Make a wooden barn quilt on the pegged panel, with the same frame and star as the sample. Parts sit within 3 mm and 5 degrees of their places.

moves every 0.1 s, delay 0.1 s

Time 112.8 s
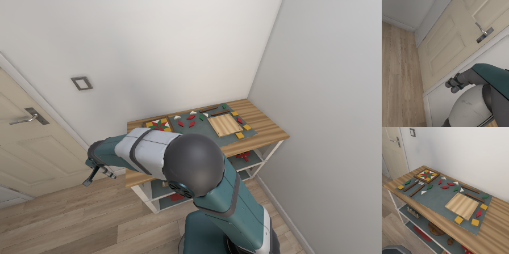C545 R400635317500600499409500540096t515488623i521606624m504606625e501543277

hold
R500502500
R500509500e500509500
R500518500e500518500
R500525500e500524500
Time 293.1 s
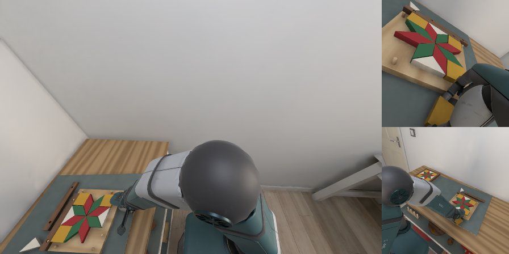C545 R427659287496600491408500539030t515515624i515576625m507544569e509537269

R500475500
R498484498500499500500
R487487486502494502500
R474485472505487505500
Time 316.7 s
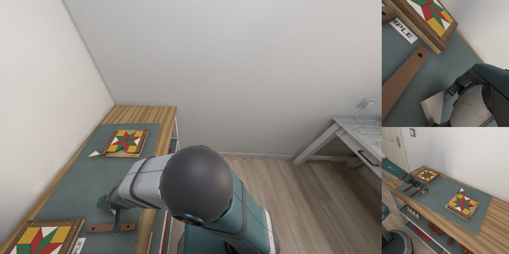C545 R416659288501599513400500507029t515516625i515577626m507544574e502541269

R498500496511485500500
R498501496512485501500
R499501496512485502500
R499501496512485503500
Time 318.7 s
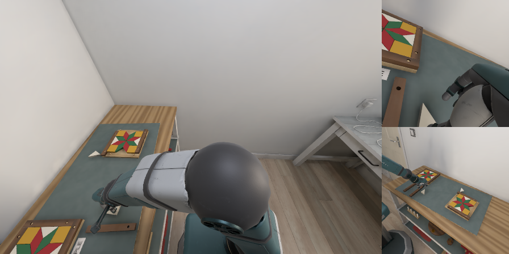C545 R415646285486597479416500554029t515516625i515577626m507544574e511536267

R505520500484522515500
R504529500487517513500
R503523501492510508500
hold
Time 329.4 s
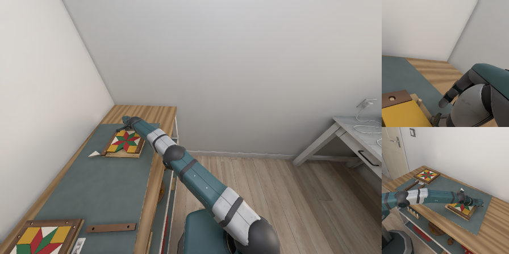C545 R384655407458590511456469584005t515533624i516561625m506544574e484605318

R500499497
hold
hold
hold
R501500499
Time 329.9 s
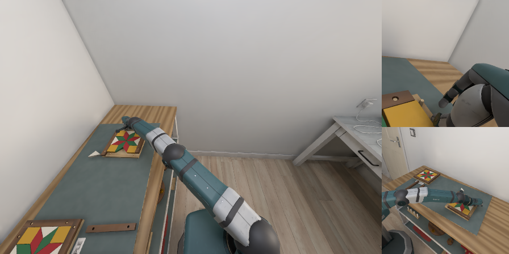C545 R384655407458590511455469584005t515533624i516561625m506544574e484603318

R501500498
hold
hold
R500500500
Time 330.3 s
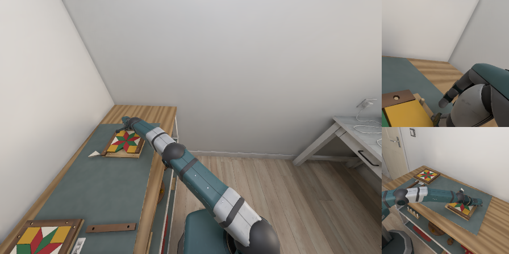C545 R384655406458590511455469584005t515533624i516561625m506544574e485602318

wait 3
R500500499
R500500499500500501500
hold
R500499500500500500500
hold
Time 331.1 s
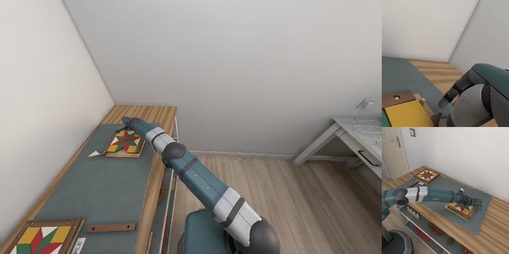C545 R384655406457590511456469584005t515533624i516561625m506544574e484601317

R500500500
hold
hold
R500498502
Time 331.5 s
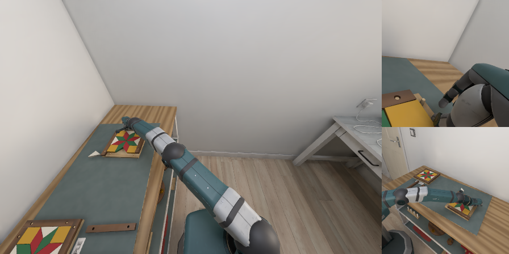C545 R384655406458590511456469584005t515533624i516561625m506544574e484601317

R500497504
R501492504
R501488502
R500489501500500500500
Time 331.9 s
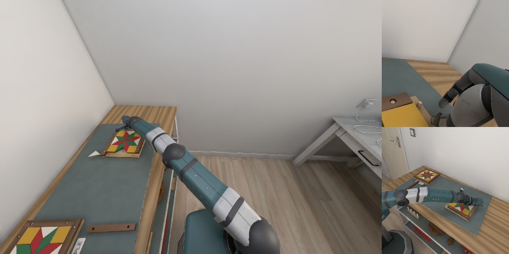C545 R384652407458590511456469584005t515533624i516561625m506544574e485602318

hold
hold
hold
R501496500t500494500i499506500
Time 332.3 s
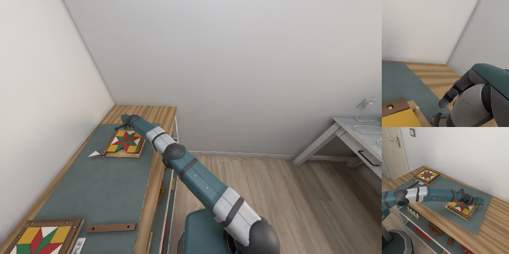C545 R384651407458590511456469584005t515533624i516561625m506544574e485603318

R500493500t500488500i499511500
R500489500
R500488500i500507500
R501491500
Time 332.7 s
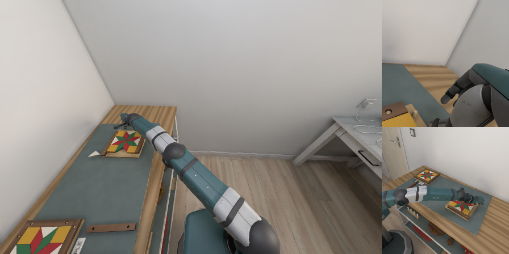C545 R384647407458590511456469584021t515522624i515571625m506544574e485601318

hold
hold
hold
hold
B497500500
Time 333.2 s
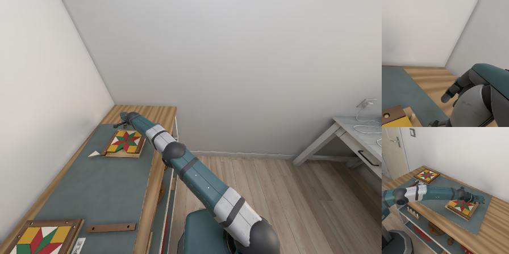C545 R384646407458590511456469584022t515521624i515572625m506544574e485600318

B490500500
B482500500
B474500500
B466500500
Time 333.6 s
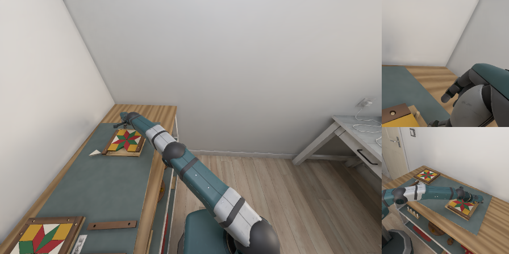C545 R384646407458590511456469584022t515521624i515572625m506544574e485600317

B459500500
R500499499 B453500500
B448500500
B442500500
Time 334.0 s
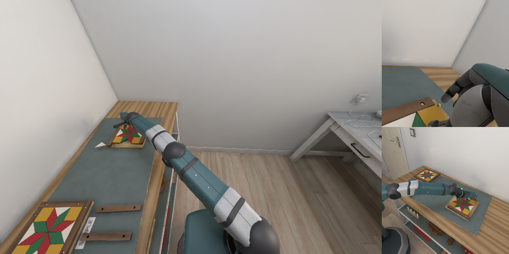C545 R384646407458590511456469584022t515521624i515572625m506544574e485600318

B438500499
B433500499
B430500500
B427500500
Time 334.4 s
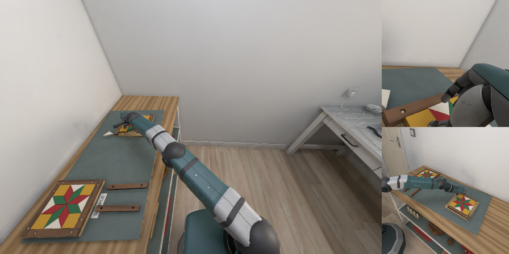C545 R384646407458590511456469584022t515521624i515572625m506544574e485601314

B425500500
B424500500
B425500500
B425500500
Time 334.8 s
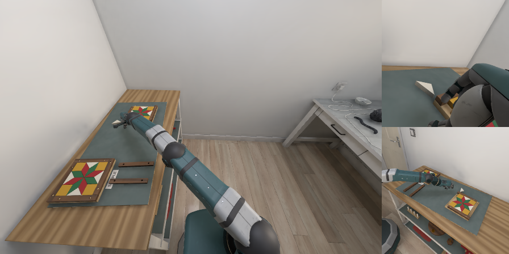C545 R384646407458590511456469584022t515521624i515572625m506544574e485601314

B427500499
B429500499
B432500499
B435500500
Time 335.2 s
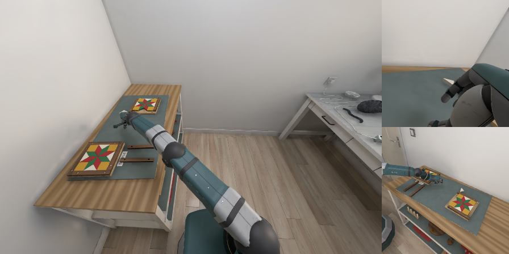C545 R384646407458590511456469584022t515521624i515572625m506544574e485601318

B440500500
B445500500
B451500500
B458500500
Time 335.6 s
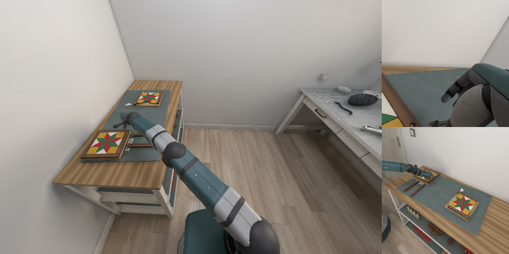C545 R384646408458590511456469584022t515521624i515572625m506544574e485601318

B464500500
B471500500
B478500500
B486500500
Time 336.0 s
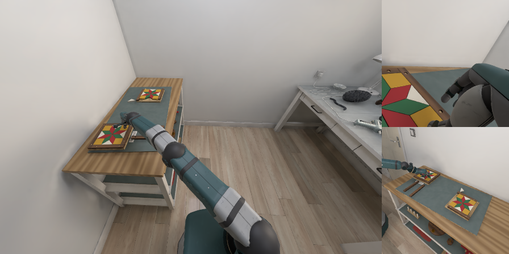C545 R384646408458590511456469584022t515521624i515572625m506544574e485601318

hold
hold
hold
R515500497496504502500 B500500500
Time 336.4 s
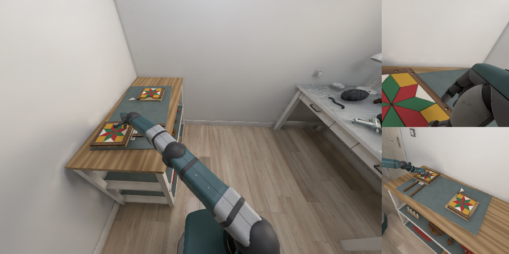C545 R384646407458590511456469584022t515521624i515572625m506544574e485601317

R529499494492508503500
R543497491488511504500
R552500488486514505500
R559502484484517507500
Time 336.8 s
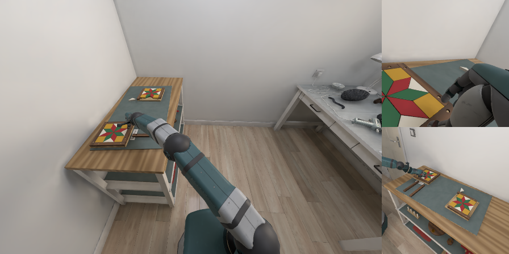C545 R394646405455589506465476591022t515521624i515572625m506544574e490584316

R562504482484518508500
R555513483485517508500
R541526487489513506500
R526528491493509504500
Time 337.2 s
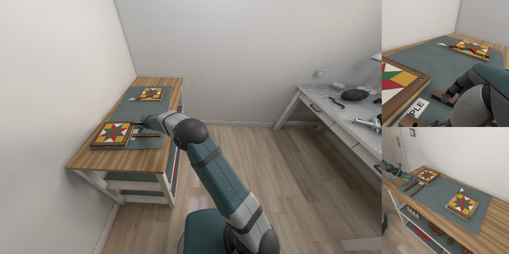C545 R419649398444583500493496600022t515521624i515572625m506544574e502563311

R512518496496504501500
R504505499
hold
hold
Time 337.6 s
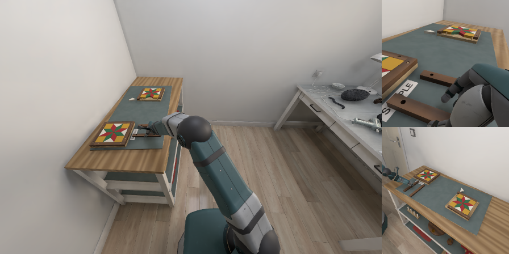C545 R424656396443582499498500600022t515521624i515572625m506544574e502563312

R500507500t500505500i500495500
R500513500
R499511500t500505500i500495500
R500504500500500501500t500504500i500495500
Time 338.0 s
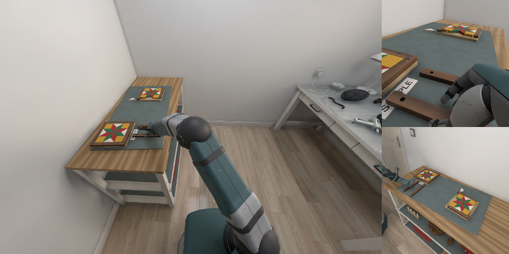C545 R424658396443582499498500600017t515524624i515569626m506544574e502564313

Rt500504500i500495500
Rt500504500i500494500
R500500500500500500500t500504500i500494500
R500497500t500502499i500497499
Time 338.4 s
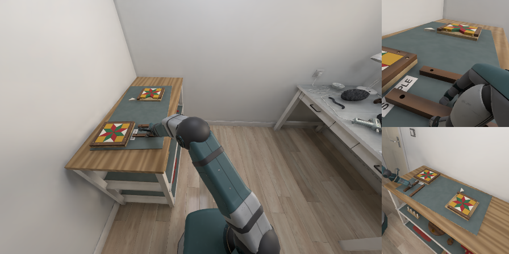C545 R424659396442582499498500600011t515528624i516564626m506544574e501565313

R500485500t500504499i500496498m501500498
R500473500m501500497
R500474500t501507499i501495499
R498483499m500500497
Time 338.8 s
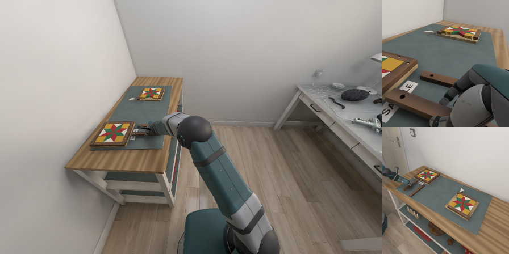C545 R424652396442582499498500600011t515528624i515563625m507544572e503561311

R490489492500498500500
R480488484500496500500t500505499i500494499m500500497
R471491476500494500500
R465496471499493500500
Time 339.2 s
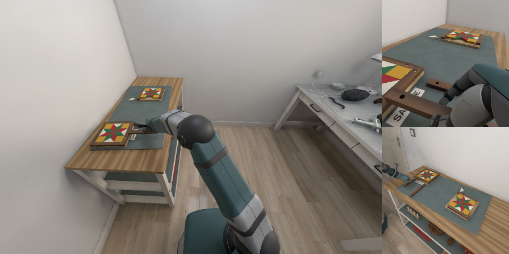C545 R419647392442582497494500600010t515529624i515564626m507544569e502559308

R466499470499493500500
R472499474499494500500
R484500484
R493500493
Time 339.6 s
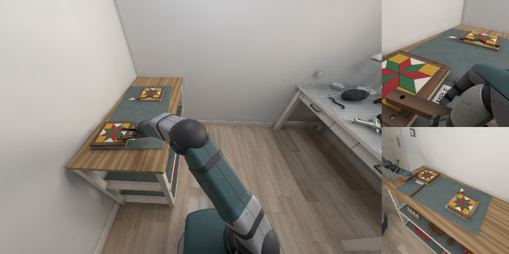C545 R407646381443582491486501599010t515529625i515563626m507544568e498560305

hold
hold
hold
hold
B502500499
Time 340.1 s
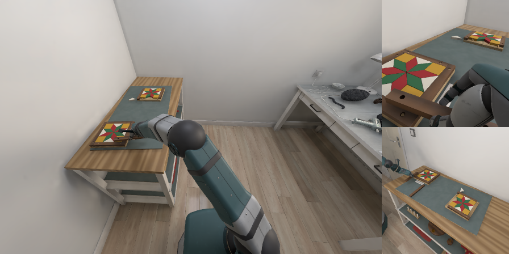C545 R405646379443582490485501599010t515529625i515563626m507544568e497560304

B510500497
B521500494
B534500490
B544499486
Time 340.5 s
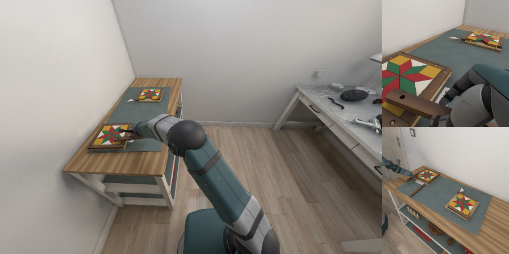C545 R406646380443582491485501599010t515529625i515563626m507544568e497560304

B553499483
B560499482
B566499482
B569499480
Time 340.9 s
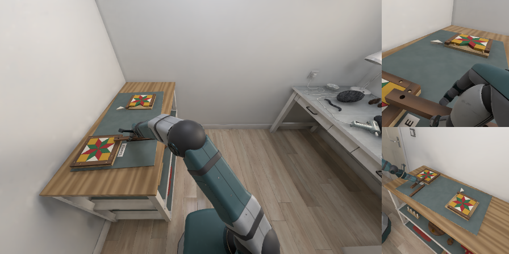C545 R406646380443582491485501599010t515529625i515563626m507544568e497560304

R501500501 B570499480
B568499480
B566499480
B561499481
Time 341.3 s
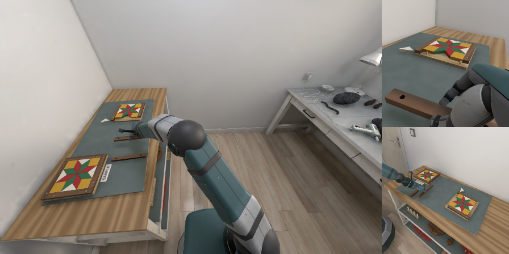C545 R406646380443582491486501599010t515529625i515563626m507544568e497560300

R500500500 B554499484
B545499487
B535499490
B523500493
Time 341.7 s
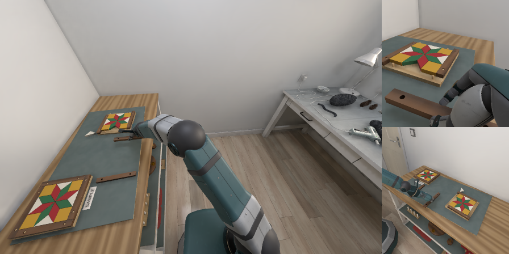C545 R405647379443582490485502599010t515529625i515563626m507544568e497560302

B512500498
B505500503
B507500512
B513500524
